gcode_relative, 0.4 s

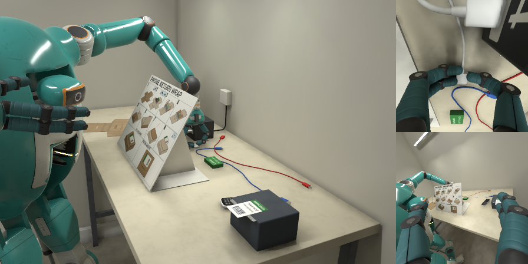R 364 -309 361, 26 96 -9, 92 -28 -27, 126, tips 0 -75 146, 12 74 147, -12 74 147. L 368 454 2, 11 -10 -99, 75 66 2, 10, tips 0 16 129, 12 -7 130, -12 -15 131. Base. Camera 753 -762 497, -28 90 -32, 95 30 1

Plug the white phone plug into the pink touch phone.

T2 G91 G1 X-0.1 Y0.1 Z18.2 A0.0 B0.0 C0.0 S0.0
T2 M100 (thumb) 0.0 -2.2 -1.9
T2 M100 (index) 0.0 1.3 -0.1
T2 M100 (middle) 0.0 2.0 -0.9
